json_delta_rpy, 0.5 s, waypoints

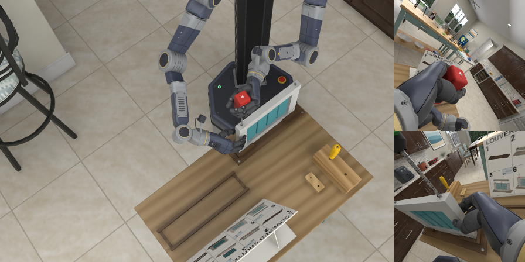R 529 -140 166, -48 74 -47, 84 55 1, 18, tips 16 30 124, 21 63 125, 5 63 125, -12 63 122, -27 60 109. L 546 -172 432, 45 -89 -11, -89 -45 -1, 4, tips 16 -31 122, 21 -54 124, 5 -47 121, -12 -51 120, -27 -66 109. Base. Camera 1233 -238 1779, -42 -4 -91, 8 99 -8

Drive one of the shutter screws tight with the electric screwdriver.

{"right": {"position": {"x": -0.4, "y": 0.2, "z": -2.7}, "rotation": {"roll": -0.3, "pitch": 0.3, "yaw": 0.0}, "grip": 0.04, "thumb": {"thumb_x": 1.0, "thumb_y": 26.0, "thumb_z": -10.0}, "index": {"index_x": -1.0, "index_y": -14.0, "index_z": -5.0}, "middle": {"middle_x": -0.1, "middle_y": -8.5, "middle_z": -3.0}, "ring": {"ring_x": 0.0, "ring_y": -4.0, "ring_z": -1.0}, "little": {"little_x": 0.4, "little_y": 0.5, "little_z": 0.0}}, "left": {"position": {"x": 1.1, "y": -0.1, "z": -5.6}, "rotation": {"roll": -0.1, "pitch": 0.3, "yaw": 0.1}, "grip": 0.00, "thumb": {"thumb_x": -0.3, "thumb_y": -18.3, "thumb_z": -5.3}, "index": {"index_x": -0.8, "index_y": 13.0, "index_z": -4.8}, "middle": {"middle_x": 0.0, "middle_y": 0.2, "middle_z": -0.1}, "ring": {"ring_x": 0.3, "ring_y": 2.5, "ring_z": -0.9}, "little": {"little_x": 0.1, "little_y": 1.5, "little_z": -0.2}}, "base": {"forward": 0.1, "left": 0.0, "turn_left": 0.0}}
